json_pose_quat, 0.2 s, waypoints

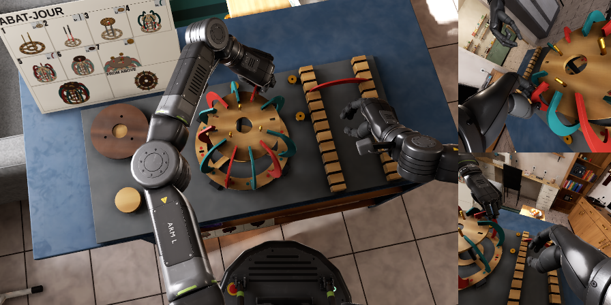R 470 -76 221, 13 35 -93, 99 -2 13, 16, tips 15 31 124, 24 62 126, 6 62 126, -10 40 66, -21 39 60. L 590 125 162, 13 -14 -98, 38 92 -8, 0, tips 14 -37 124, 24 -53 125, 6 -52 125, -10 -43 56, -22 -42 51. Base. Camera 138 190 1165, 27 1 -96, 0 -100 -1
{"right": {"position": [0.470, -0.076, 0.221], "rotation": [0.078, -0.693, -0.696, -0.171], "gripper": 0.016, "thumb": [0.015, 0.031, 0.124], "index": [0.024, 0.062, 0.126], "middle": [0.006, 0.062, 0.126], "ring": [-0.010, 0.040, 0.066], "little": [-0.021, 0.039, 0.060]}, "left": {"position": [0.590, 0.125, 0.162], "rotation": [0.076, 0.189, 0.977, -0.058], "gripper": 0.000, "thumb": [0.014, -0.037, 0.124], "index": [0.024, -0.053, 0.125], "middle": [0.006, -0.052, 0.125], "ring": [-0.010, -0.043, 0.056], "little": [-0.022, -0.042, 0.051]}, "base": [0.000, 0.000, 0.000]}

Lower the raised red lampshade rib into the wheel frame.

{"right": {"position": [0.469, -0.075, 0.221], "little": [-0.021, 0.039, 0.059]}, "left": {"position": [0.590, 0.125, 0.167], "thumb": [0.014, -0.052, 0.118], "index": [0.022, -0.046, 0.123], "middle": [0.006, -0.044, 0.120], "little": [-0.021, -0.041, 0.051]}}
